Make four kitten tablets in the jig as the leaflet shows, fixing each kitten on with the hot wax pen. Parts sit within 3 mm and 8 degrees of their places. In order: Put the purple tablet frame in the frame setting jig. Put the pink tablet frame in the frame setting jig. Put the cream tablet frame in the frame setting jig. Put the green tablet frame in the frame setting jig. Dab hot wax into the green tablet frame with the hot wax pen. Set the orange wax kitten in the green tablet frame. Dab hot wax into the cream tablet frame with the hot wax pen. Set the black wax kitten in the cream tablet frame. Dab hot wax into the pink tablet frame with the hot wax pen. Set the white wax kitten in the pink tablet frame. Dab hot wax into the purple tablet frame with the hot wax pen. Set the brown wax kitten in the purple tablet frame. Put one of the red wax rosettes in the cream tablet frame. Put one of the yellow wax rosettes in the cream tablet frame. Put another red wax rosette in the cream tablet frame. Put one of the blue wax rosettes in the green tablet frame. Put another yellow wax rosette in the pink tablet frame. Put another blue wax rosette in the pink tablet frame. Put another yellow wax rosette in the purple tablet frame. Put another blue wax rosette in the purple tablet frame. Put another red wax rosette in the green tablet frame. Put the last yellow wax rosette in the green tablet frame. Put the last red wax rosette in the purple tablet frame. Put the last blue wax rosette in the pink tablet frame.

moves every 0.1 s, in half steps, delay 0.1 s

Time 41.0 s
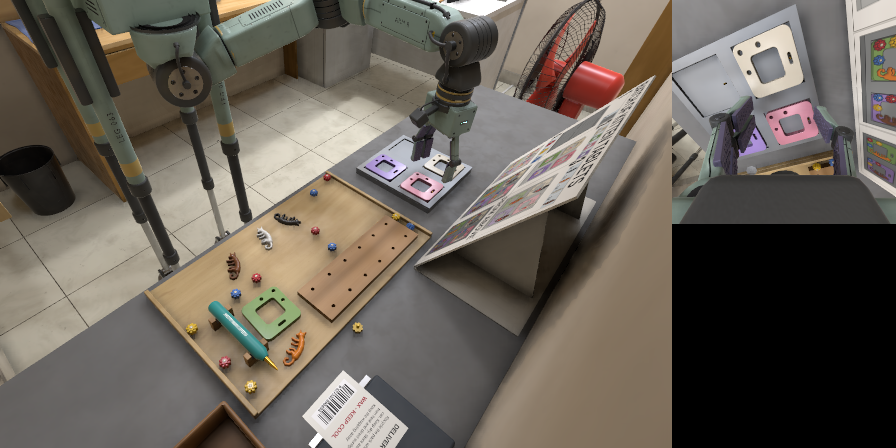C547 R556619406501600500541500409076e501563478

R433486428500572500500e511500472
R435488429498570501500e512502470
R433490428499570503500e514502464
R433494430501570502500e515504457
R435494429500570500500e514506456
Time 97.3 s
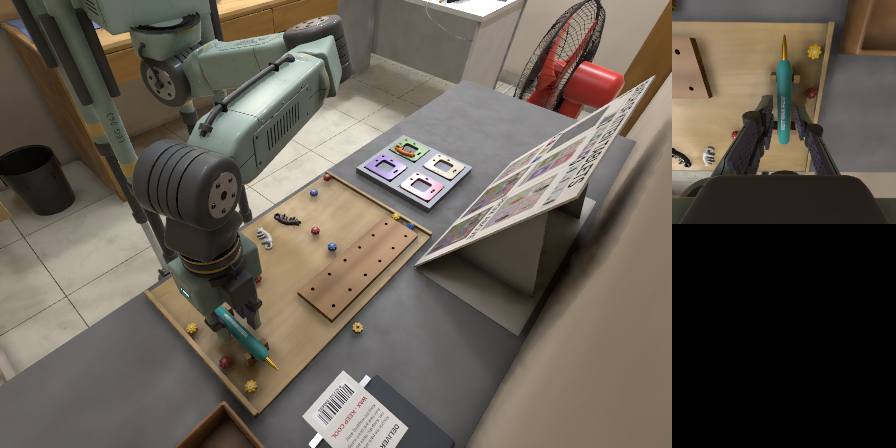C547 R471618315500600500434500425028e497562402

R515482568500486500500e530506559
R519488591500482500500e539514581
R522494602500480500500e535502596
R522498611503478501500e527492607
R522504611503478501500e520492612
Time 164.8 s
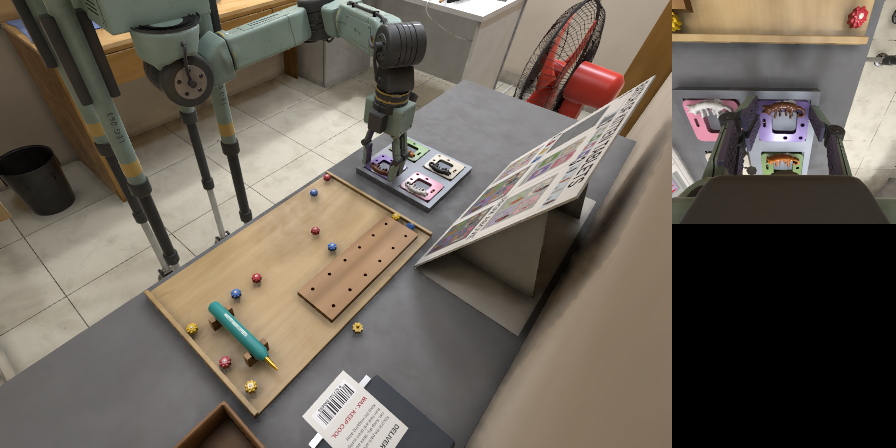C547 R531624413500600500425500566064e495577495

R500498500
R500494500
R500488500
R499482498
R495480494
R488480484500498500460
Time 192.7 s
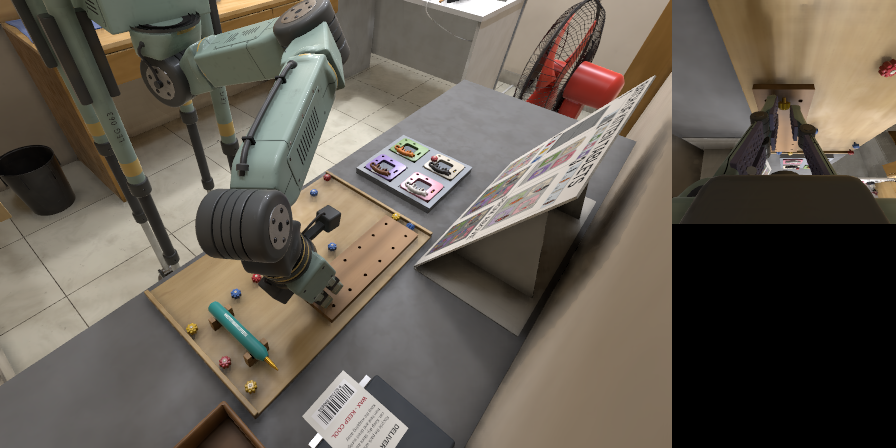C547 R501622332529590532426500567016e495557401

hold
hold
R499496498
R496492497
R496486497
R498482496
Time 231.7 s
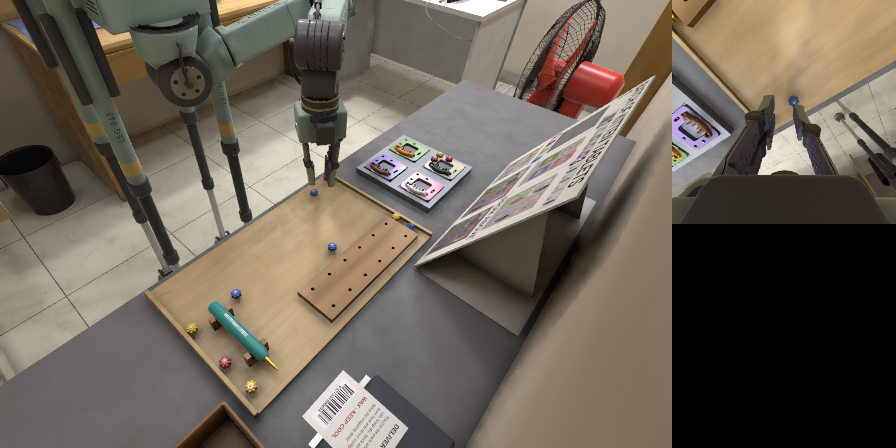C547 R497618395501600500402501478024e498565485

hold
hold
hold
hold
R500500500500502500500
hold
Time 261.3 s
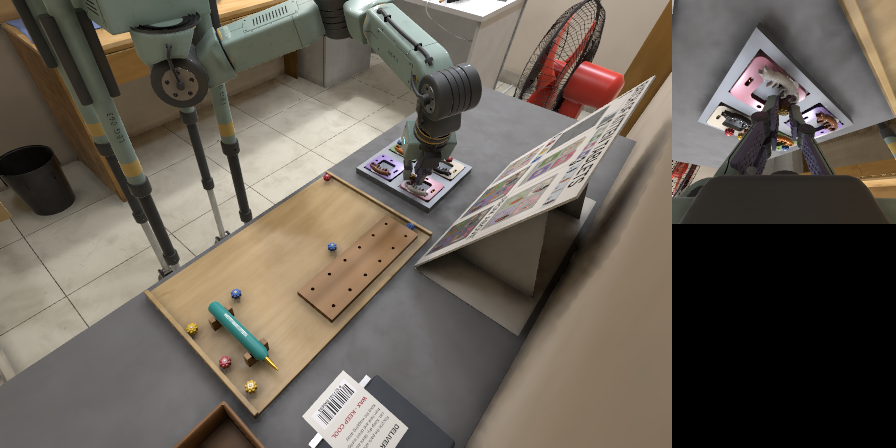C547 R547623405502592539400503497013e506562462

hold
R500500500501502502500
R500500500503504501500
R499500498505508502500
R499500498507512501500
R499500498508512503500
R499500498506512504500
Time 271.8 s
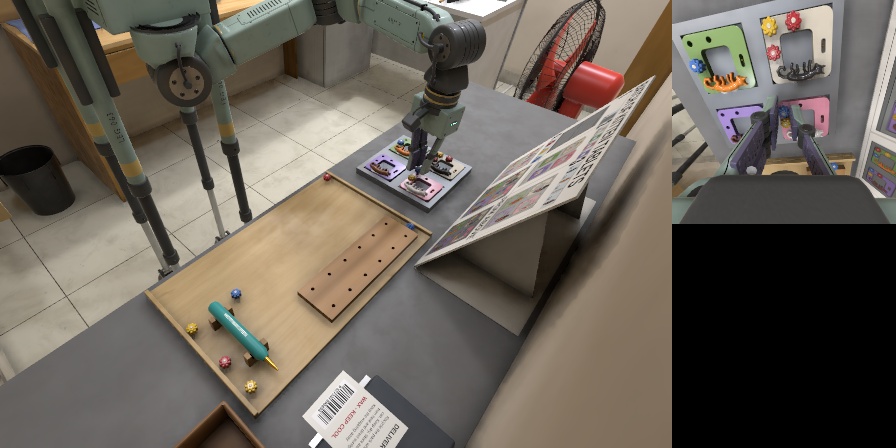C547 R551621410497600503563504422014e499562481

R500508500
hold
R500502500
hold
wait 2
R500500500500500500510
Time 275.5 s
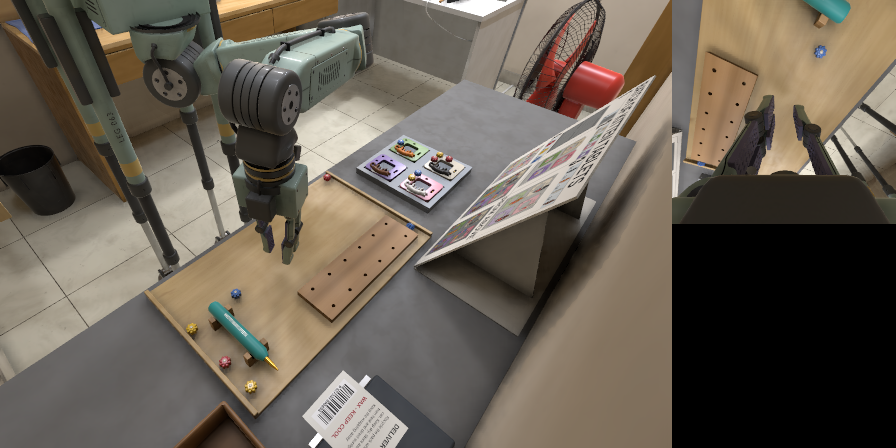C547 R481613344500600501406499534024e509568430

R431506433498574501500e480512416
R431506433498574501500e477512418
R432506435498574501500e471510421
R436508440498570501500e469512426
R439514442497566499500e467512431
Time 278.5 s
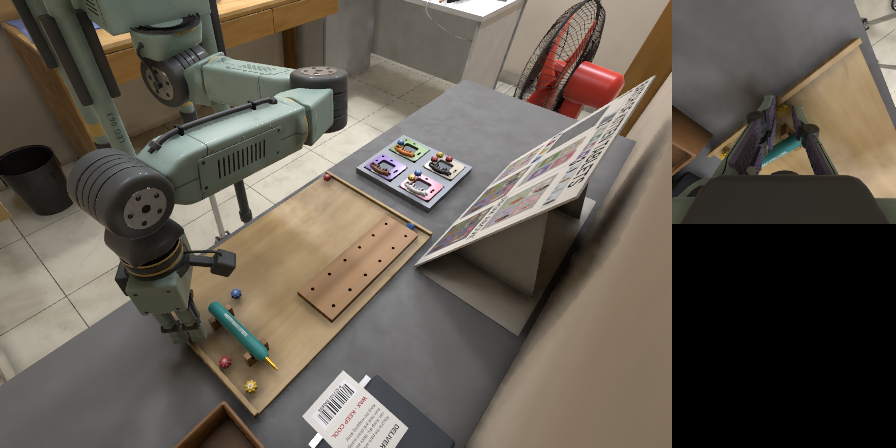C547 R453624318500600500485500599021e498578395

hold
hold
R500500500500500500495
hold
hold
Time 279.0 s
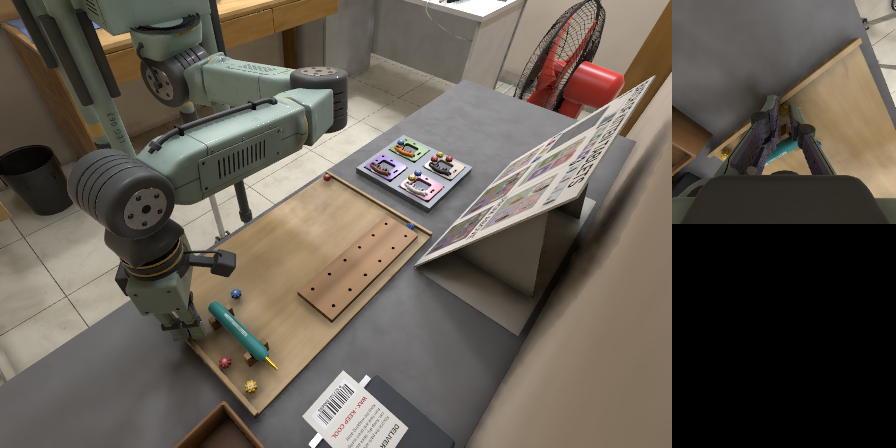C547 R453624318500600500485500599014e498578395

R500496500
R500490500
R500482500
R500476500e499482503
R505470506500498500500e502480508
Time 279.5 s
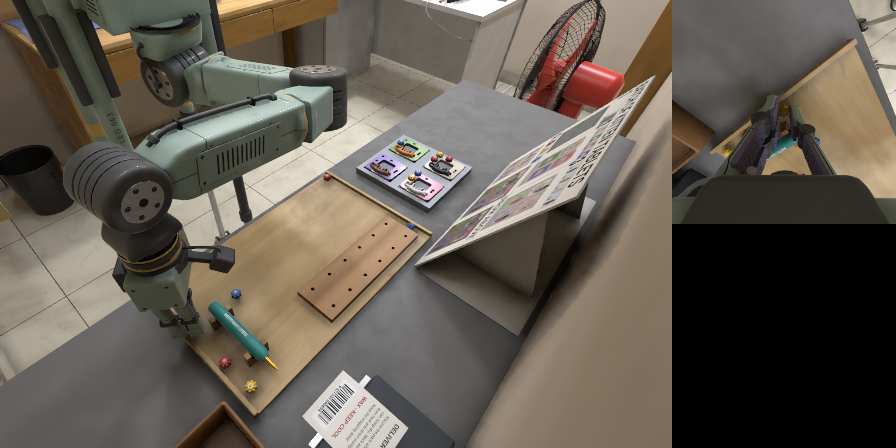C547 R453622318500600500485500599014e497577395

R512466516500492500500e505480515
R526468536500484500500e516472539
R542472555502478499500e524454564
R552480573502472499500e531460585
R562488584500466500500e535478596
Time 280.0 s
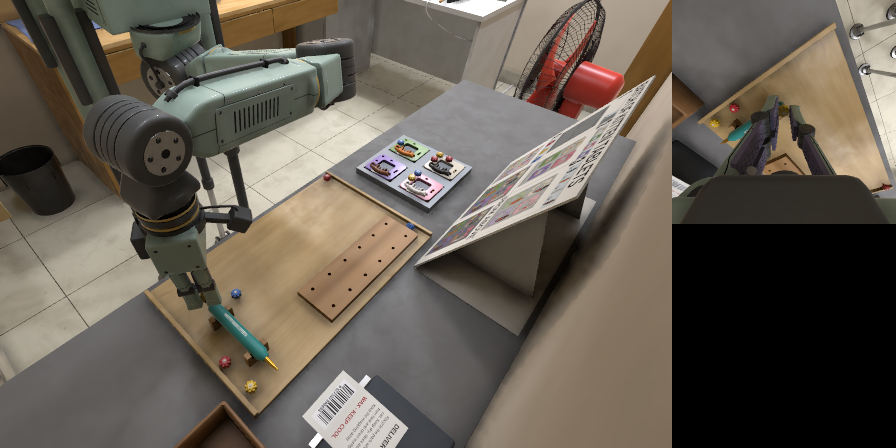C547 R460614327501600500472501596014e500570403

R564494589500464500500e535496601
R564496589502464499500e528498602
R565496591503464501500e520496603
R565496591502464499500e515498606
R565496591502464499500e509502607
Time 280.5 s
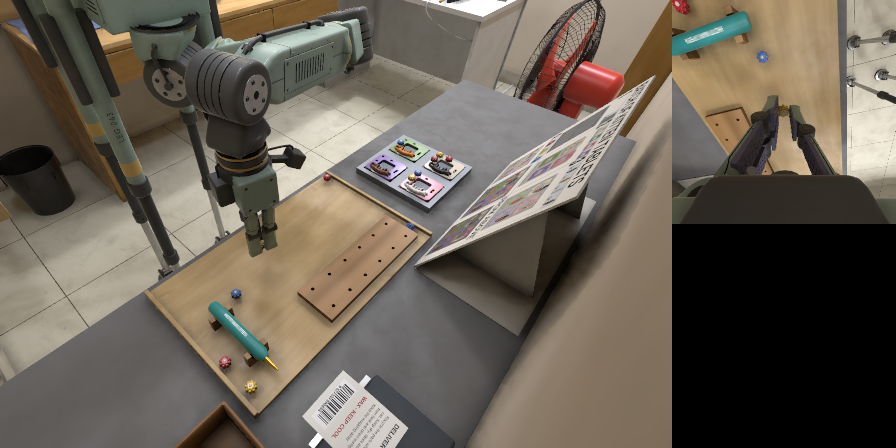C547 R477612350501600499443501582014e509566430

R565496591502464499500e501504606
R566498588500466500500e494506600
R567500590500464500500e488504605
R564502587500464500500
R564502589501464497500
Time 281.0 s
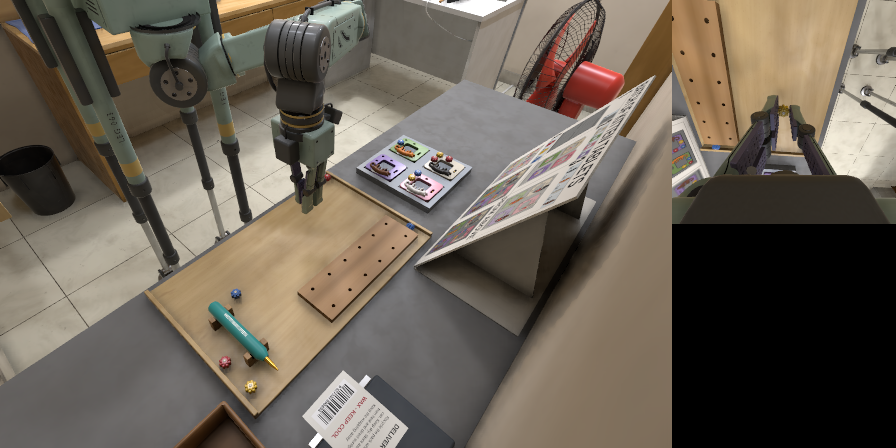C547 R494611374502600499419502559014e508568459

R564506589501466497500e470504592
R564508587502464499500e459480590
R564510587500464500500e453476587
R564510589499466498500e455494579
R564512589499466498500e460510570
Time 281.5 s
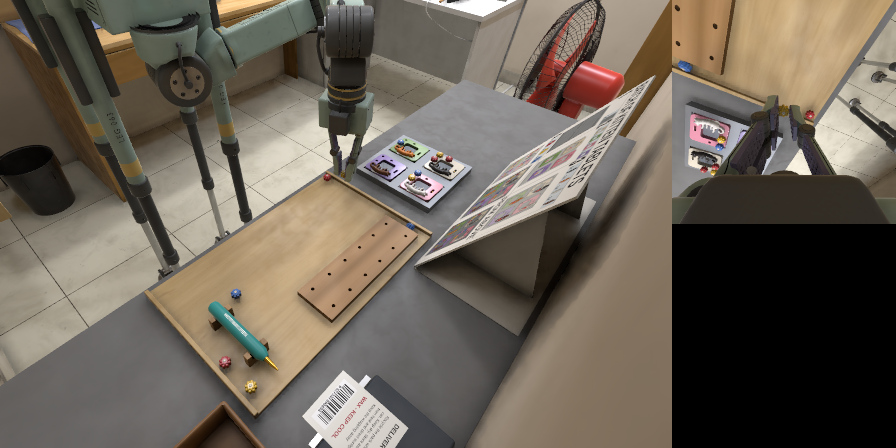C547 R511613398503600500404503529014e499567484

R564512587499464498500e463516562
R560512580501466497500e467512551
R555512574502470499500e470510543
R537510551500480500500e480508527
R522508532499488498500e486506518
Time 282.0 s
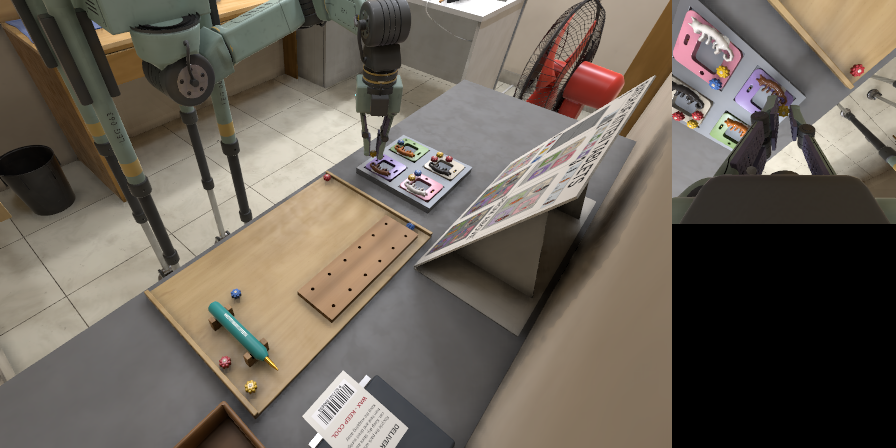C547 R527617419503600500400503500014e490570500

R509504514
R503502505502498499500
hold
hold
hold
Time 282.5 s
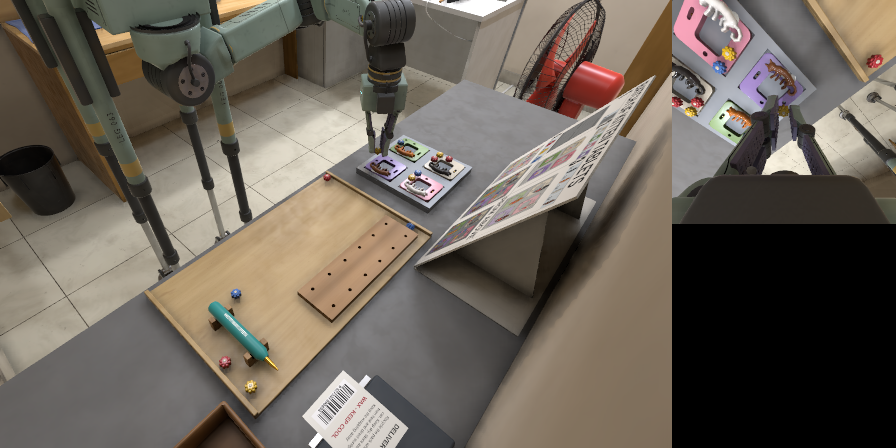C547 R529617422504600501400504496014e488571502

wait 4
R502502499
R502506499500498500500
R500510500500496500500
R500514500500496500500
R500516500500496500500
R499514498
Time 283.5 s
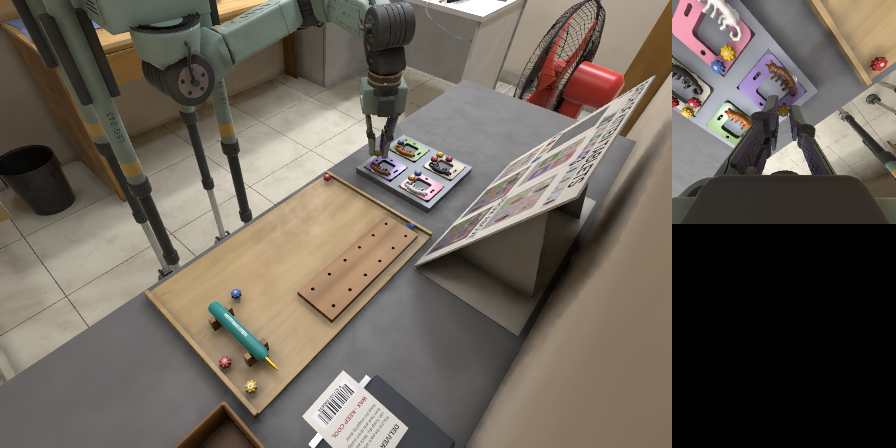C547 R529619422504600501400504494014e488572502

R499512498
R500510500
R500508500
R500506500
R500502500
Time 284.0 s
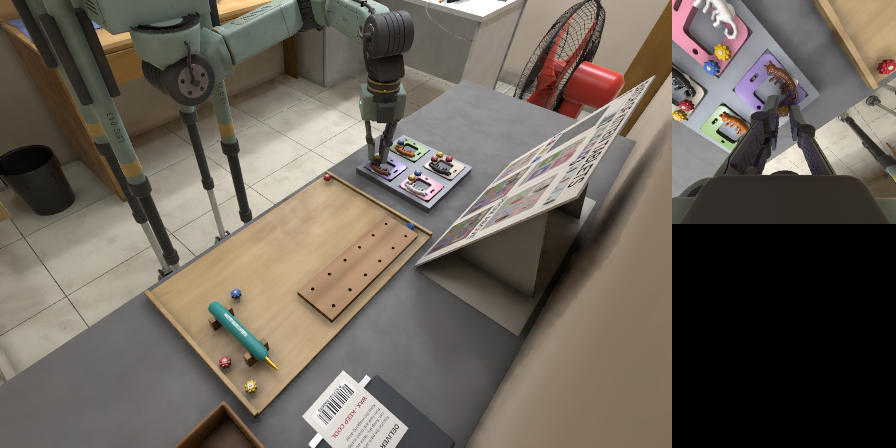C547 R529622422504600501400504493014e489573503

hold
hold
R500500500500500500510
R500500500500500500506
hold
hold
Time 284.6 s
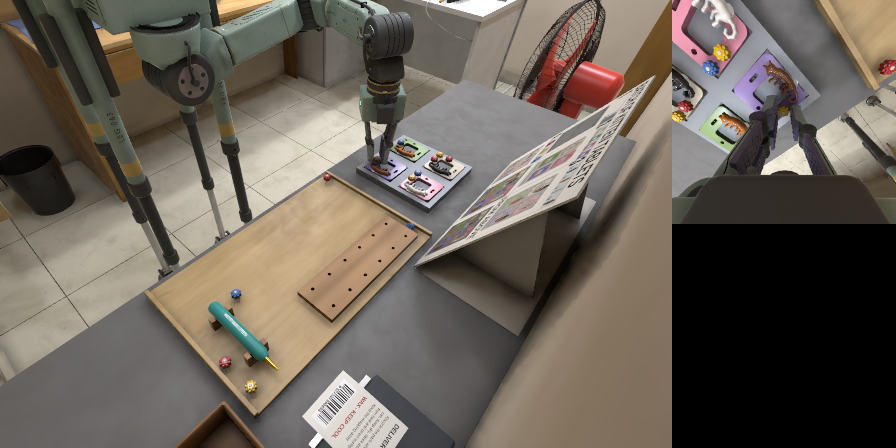C547 R529623422504600501400504493019e489573503

R500498500
R500496500
R500490500
R500484500
R497482495
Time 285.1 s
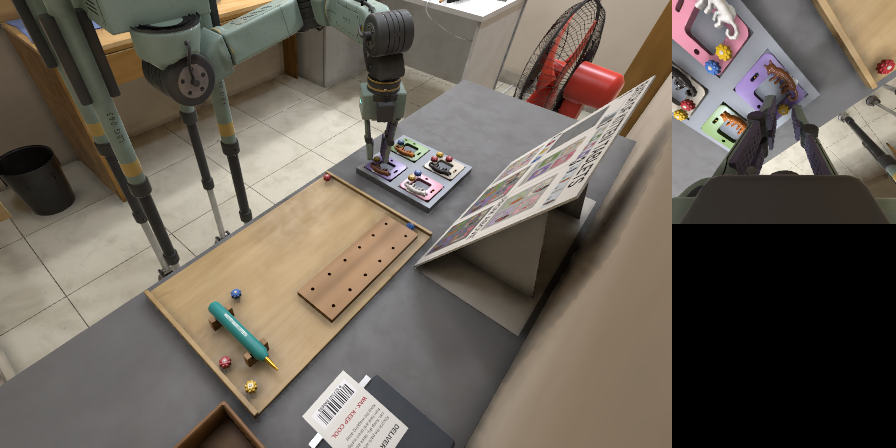C547 R529621422504600501400504493020e488573503

R491482486e503484492
R478482468500500500504e507478483
R461480446e519478469
R448482427499498503500e528478456
R443484417e532474445
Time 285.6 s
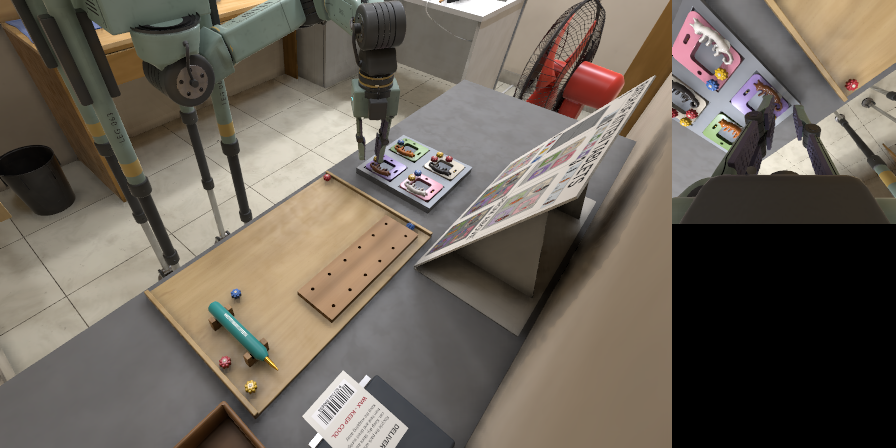C547 R523616413504600501400504493024e491569499

R437486410e533474435
R434486407e535474428
R434488407e532474423
R435492409499500503500e529476417
R436496407e527478412
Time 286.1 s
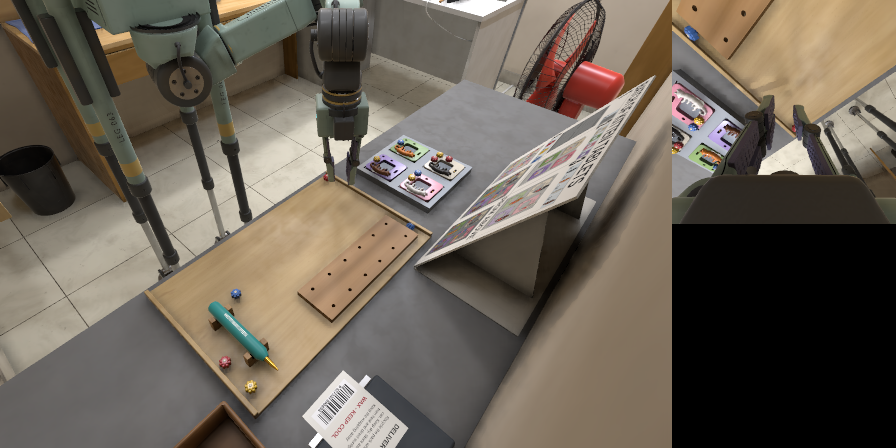C547 R506613389503600501400503492024e499561481

R436498407e527486407
R437502410e531514403
R437506410499498503500e528520400
R436510407e517508397
R435510409e505494398
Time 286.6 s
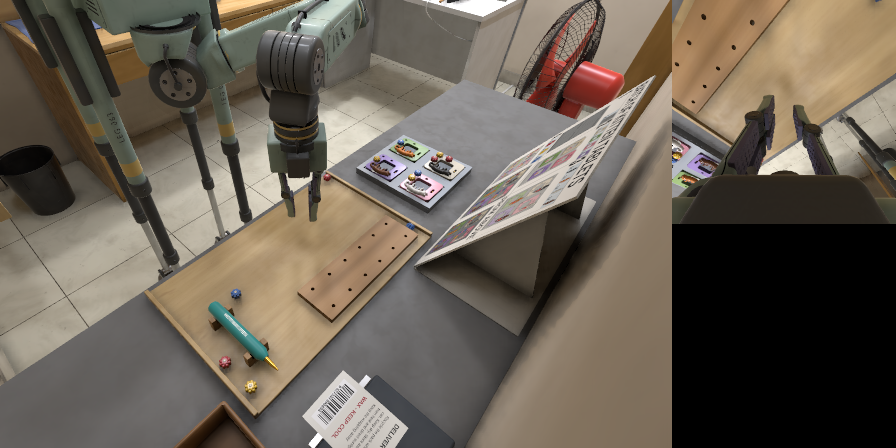C547 R489613365501600501400501491024e507560455

R435512409498500501500e498494397
R437516410e492498400
R441518413e488502404
R443518417498500501500e483504408
R454514436e484504428
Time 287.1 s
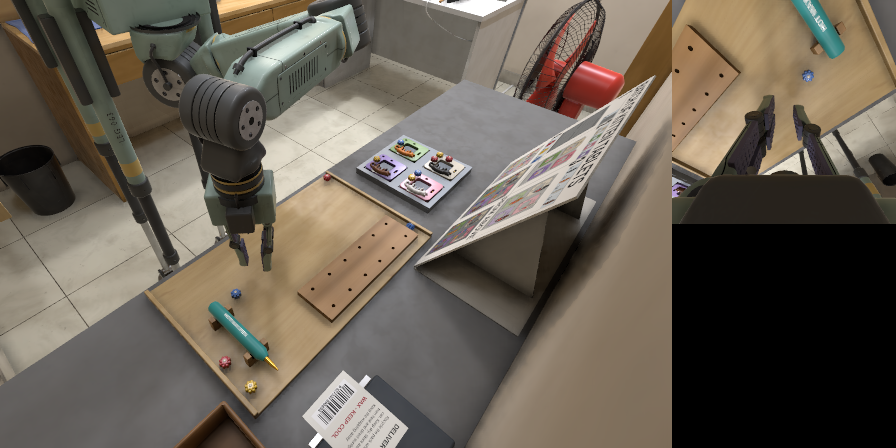C547 R472617341501600501400501491024e506559427

R471508458e488504457
R485504478e495502480
R496502491498498501500
R499502498
hold
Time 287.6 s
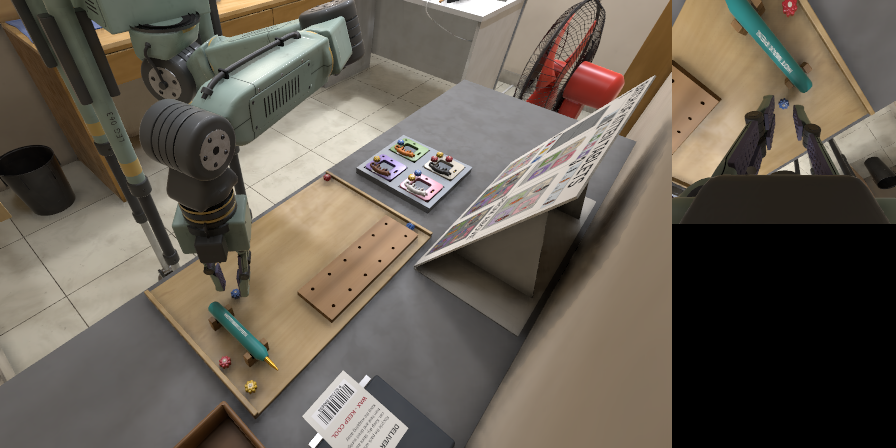C547 R466619333500600500400500490024e503560415

hold
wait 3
R500500500500502500497
R500502500500502500497
R500506500500502500500
R500510500500502500500
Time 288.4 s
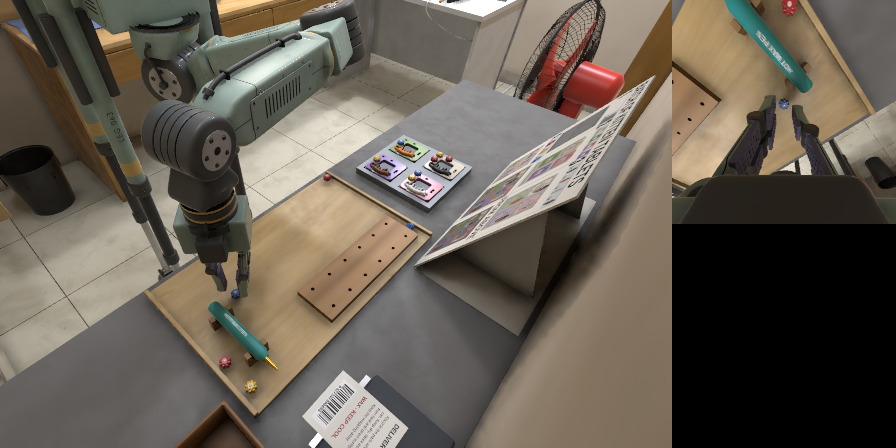C547 R466619333500600500400500491021e503560415

R500514500500502500500
R502518499
R502518499
R500514500
R498508501
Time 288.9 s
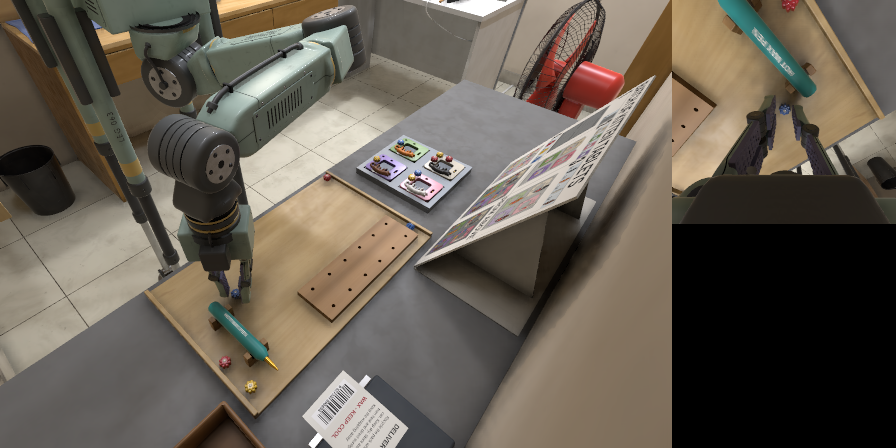C547 R467623333500600500400500492021e504562415

R500504500
hold
hold
R500500500500500500490
hold
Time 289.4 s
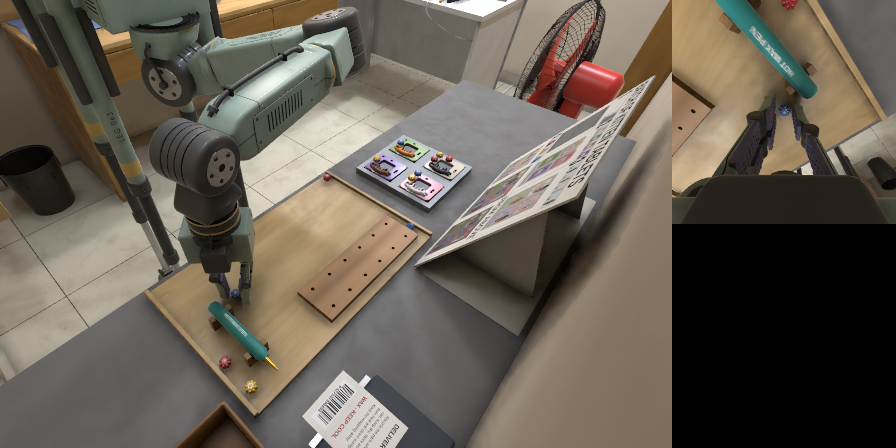C547 R466624333500600500400500492021e504563415

hold
hold
hold
R500500500500500500496
R500500500500500500505
hold
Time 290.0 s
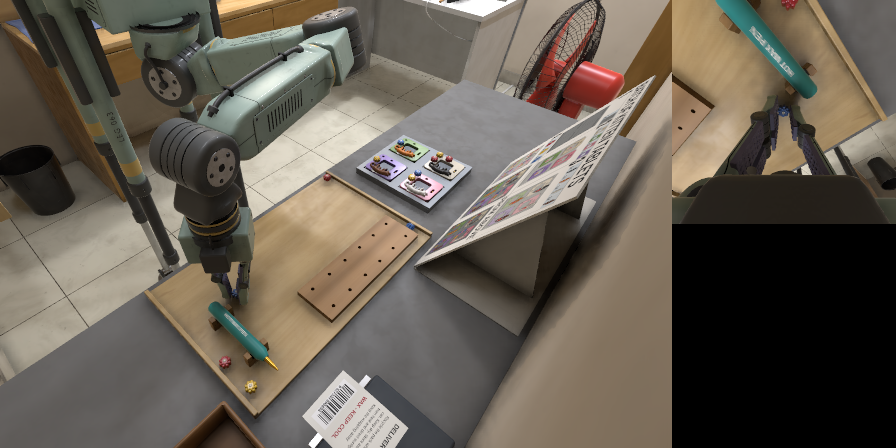C547 R466624333500600500400500492014e504563415

hold
R499496498
R499490498
R500482500
R501476502
R506474508500502500500e497484512
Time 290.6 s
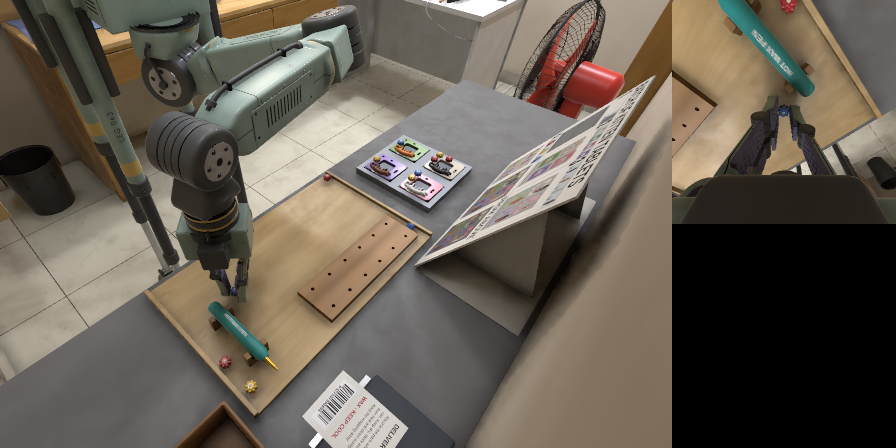C547 R466622333500600500400500492014e503562415

R513476518500504500500
R527478538500508500500
R541480558500512500500
R553482574500516500500e519500586
R559484583500518500500e514500595
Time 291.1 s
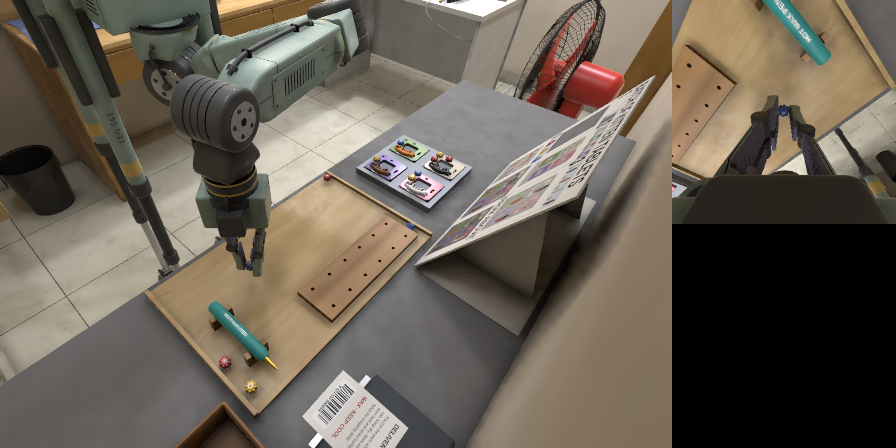C547 R473615342500600499400500499014e505560425

R562486588502518499500e512506600
R562488588502518499500e509516598
R563490585502518499500e502514597
R564492587502520499500e497520597
R563492590501520497500e492522595
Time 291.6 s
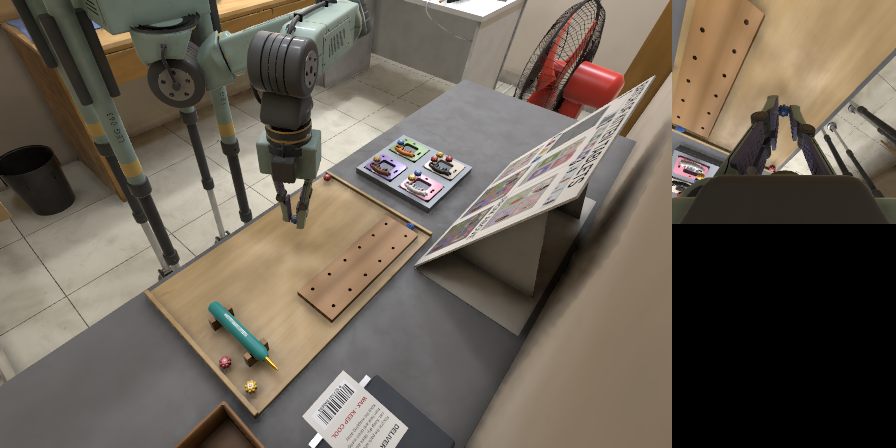C547 R490612365501600499401501516014e508563451

R561496586501518497500e487524590
R564500589502518499500e483528590
R564502587502518499500e478524584
R564506587501518497500e462496589
R561508586501518497500e459494581
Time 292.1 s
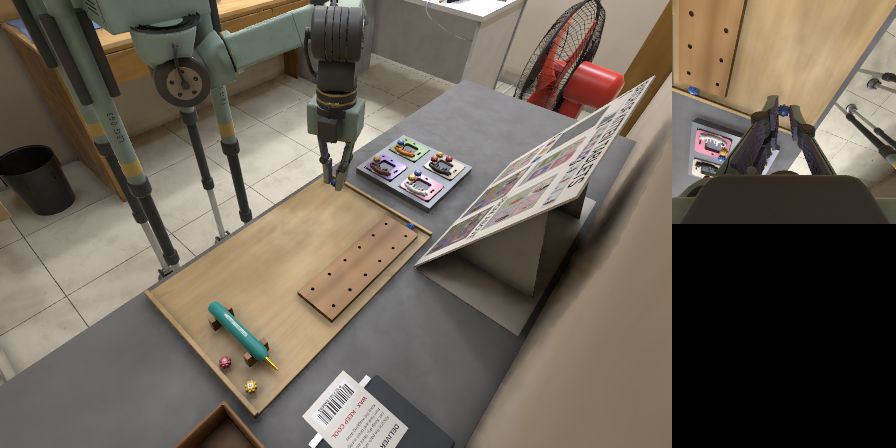C547 R507611389502600498406502533014e504570476

R562508588502520499500e465516574
R564510587500520500500e460510570
R564512589499518498500e454496566
R561512586501518497500e459502557
R555514578501516497500e470516543
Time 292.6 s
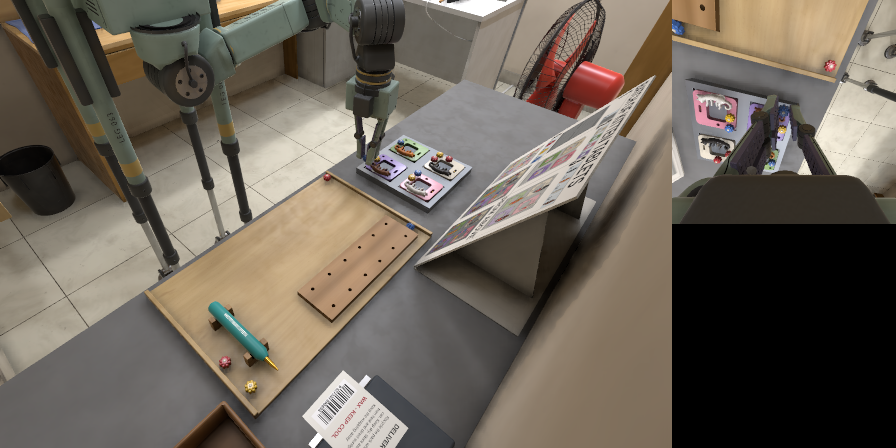C547 R523614413502600497413503549014e493570496

R551514569501514497500e475522536
R537512551501510497500
R522510532502506499500
R509506514502504499500
R502502504
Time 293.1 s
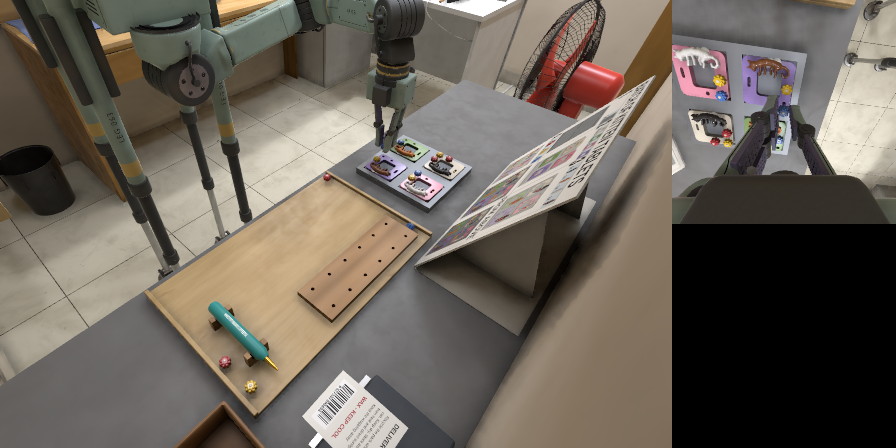C547 R533617426503600498418504558014e487575504

hold
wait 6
R500502500
R500506500
R500510500500502500500
R501514497
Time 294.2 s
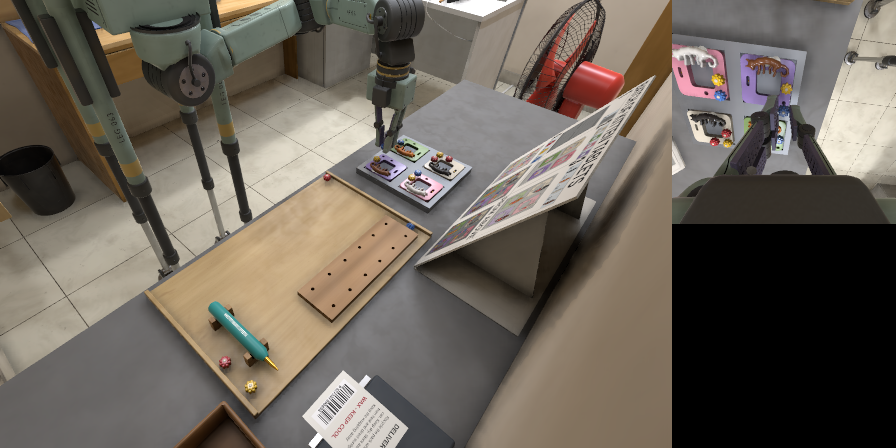C547 R533618426503600498419504558014e487575505

R501516497500502500500
R499514498
R500512500
R500510500
R500508500
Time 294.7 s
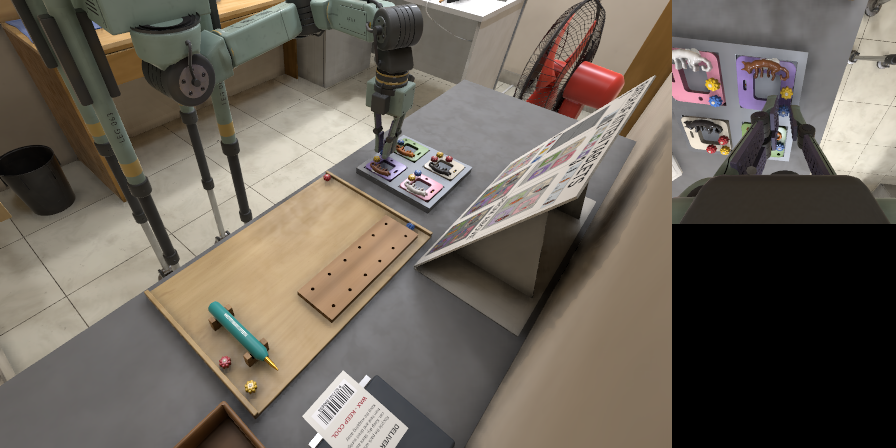C547 R533621426503600498420504559014e487577505

R500506500
hold
hold
hold
R500500500500500500510
R500500500500500500506
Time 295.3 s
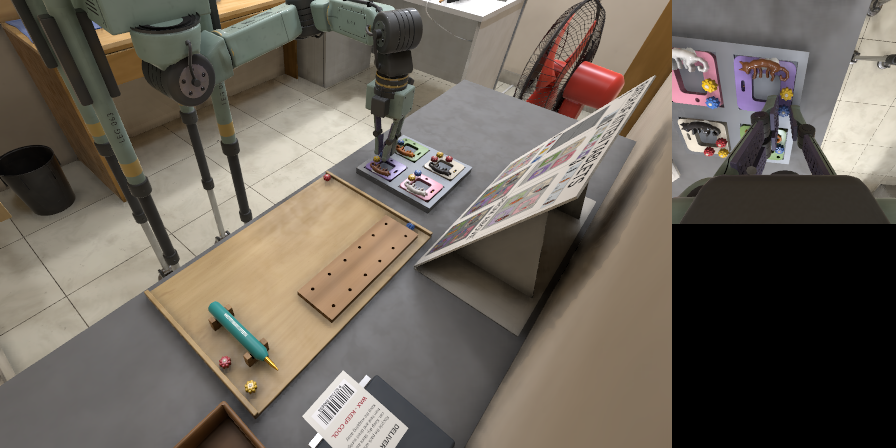C547 R533623426503600498420504559014e487578505

hold
hold
R500498500
R500494500
R500490500
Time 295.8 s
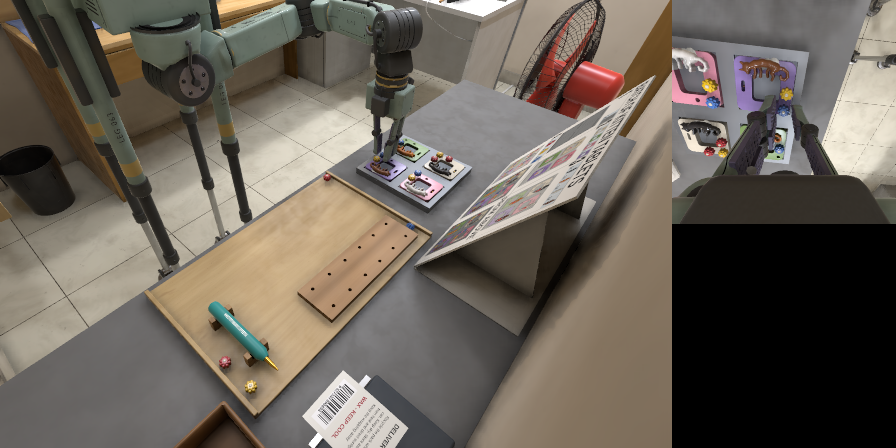C547 R533622426503600498420504559020e488578505

R500486500e499488498
R496482497500502500500e497482499
R487480491500504500500
R466480481501510502504
R443484465501518502500
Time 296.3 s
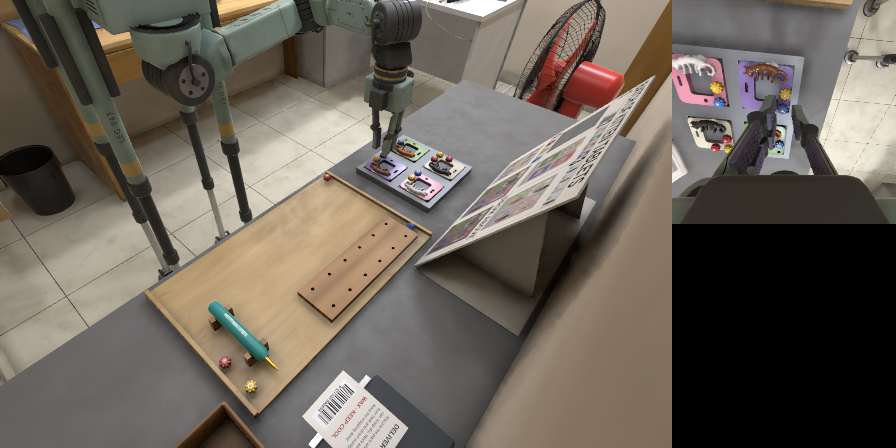C547 R531618425503600498421504561020e487575505

R424490452503524501500e512490483
R412496446504526503500e515486480
R410504445502526504500e518488474
R415510447502526504500e524498471
R434512458502520504500e522500472
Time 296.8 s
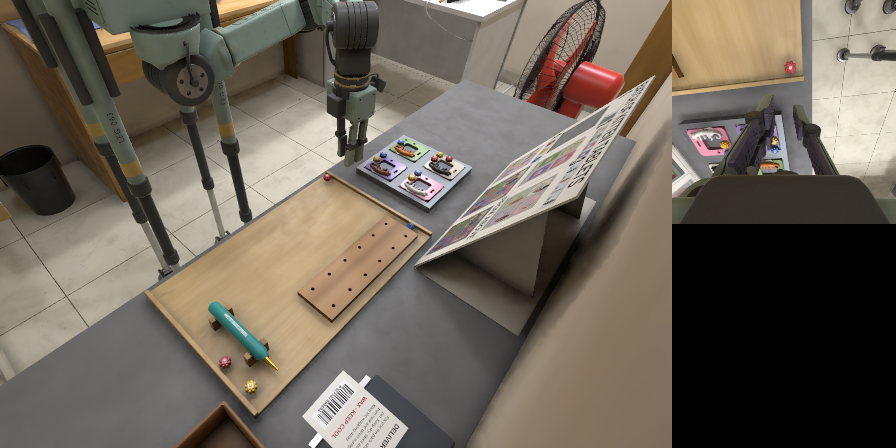C547 R510617412502600499436502577024e490572500

R456510472502514504500e516500482
R475506485499508503500
hold
hold
hold
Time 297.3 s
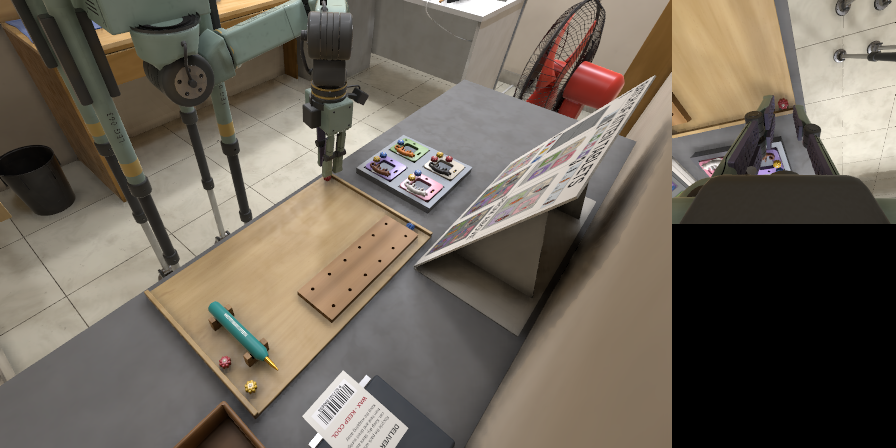C547 R501619407500600500444500583024e494572496

hold
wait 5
R500500500500500500497
R500502500500498500500
R499506498500496500500
R499510498500496500500
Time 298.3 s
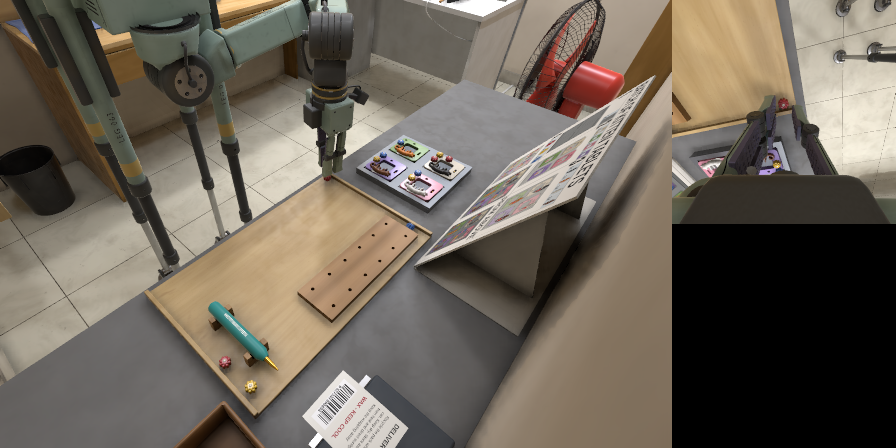C547 R502619407500600500443500582021e494573496

R499516498500496500500
R500518500
R500518500500498500500
R500514500
R500510500
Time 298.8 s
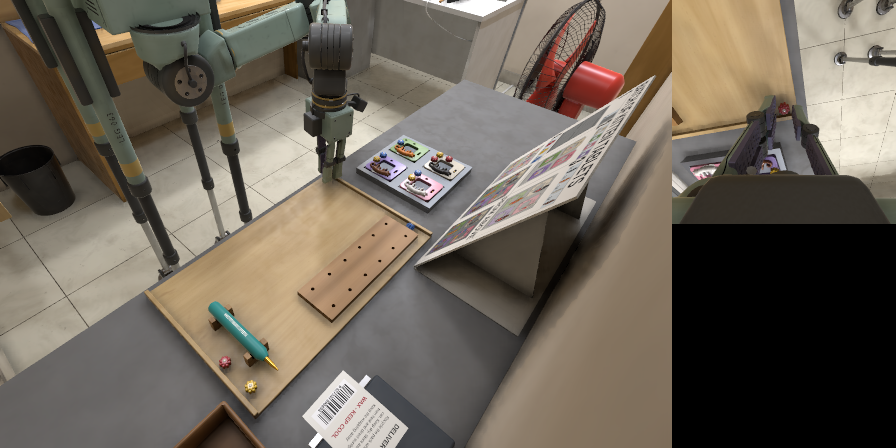C547 R502623406500600500441500580021e494574496

hold
R500502500
R500502500500500500490
hold
hold
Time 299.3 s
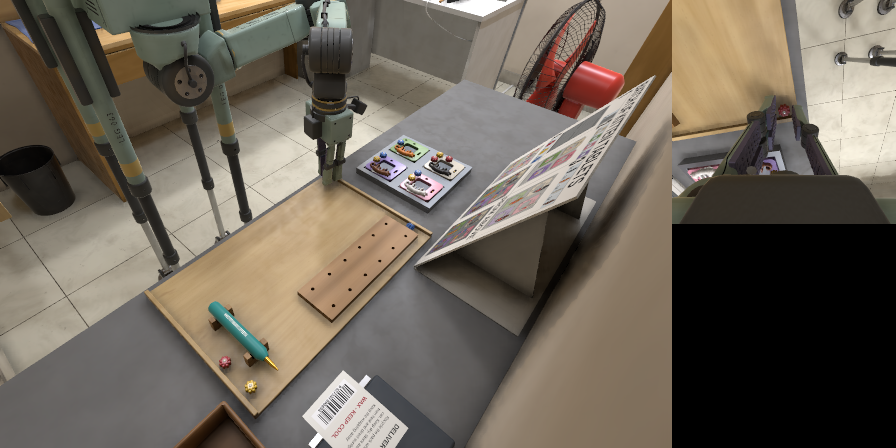C547 R502624406500600500441500580018e494575496

hold
hold
R500500500500500500495
hold
hold
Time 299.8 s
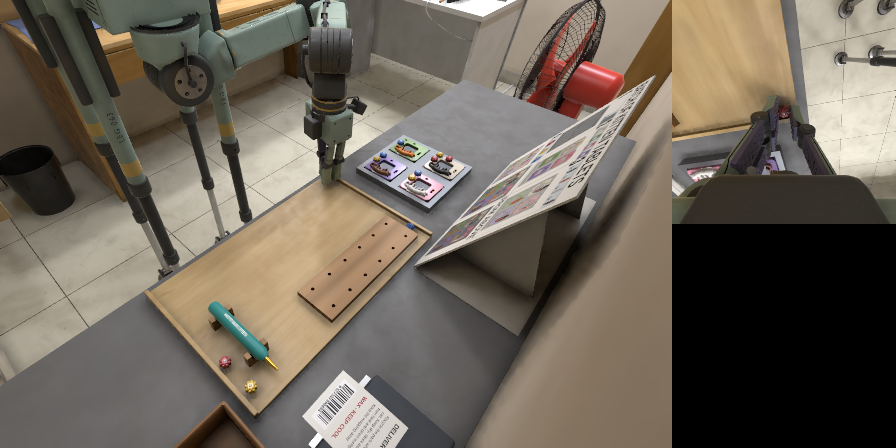C547 R502624406500600500441500580014e494575496

R500496500
R500494500
R500490500
R501486502
R508480507500498500500e493484503
R518478516500496500500
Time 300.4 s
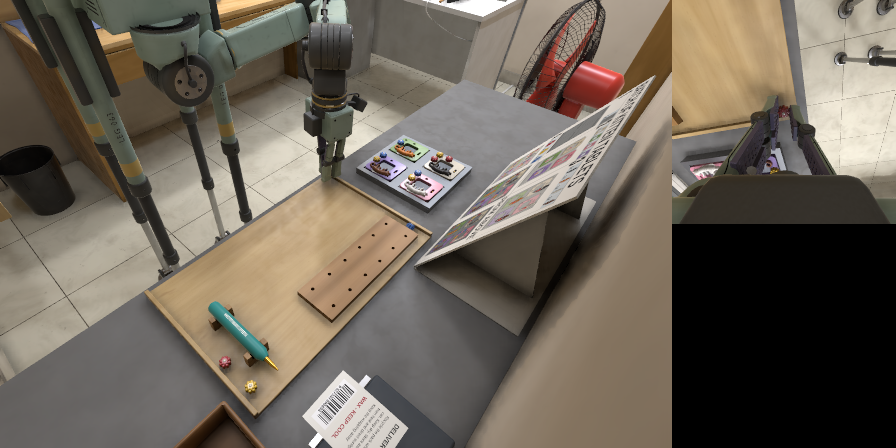C547 R502622406500600500441500580014e494574496

R539478530500492500500
R559480545499488498500
R574482558499486498500e473502533
R585484566499484498500e464478532
R587488567501482497500e465466528
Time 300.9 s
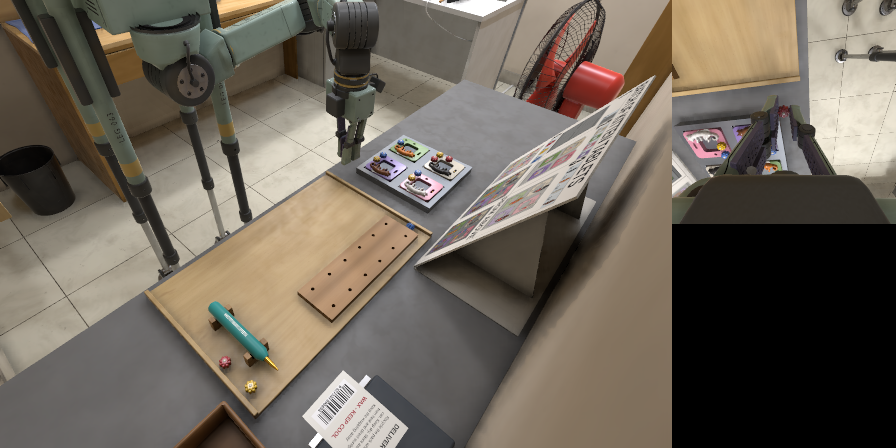C547 R514617416500600499434501575014e489574502

R588492569500482496500e473480522
R589498571498482496500e482500518
R586504570498482496500e492510511
R581508563499484498500e498512505
R570510555501486497500e501508502
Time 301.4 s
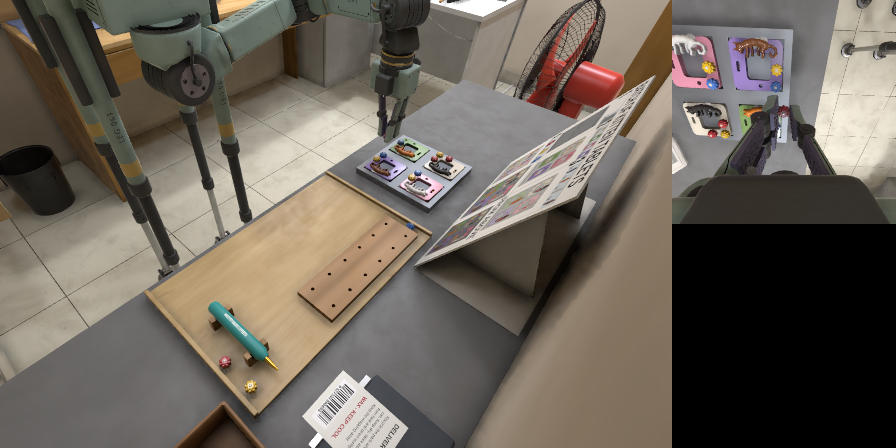C547 R537615434502600498422503563014e483571507

R551512538501490497500e501508502
R530510521e501506502
R512506507501498497500
hold
R500500500
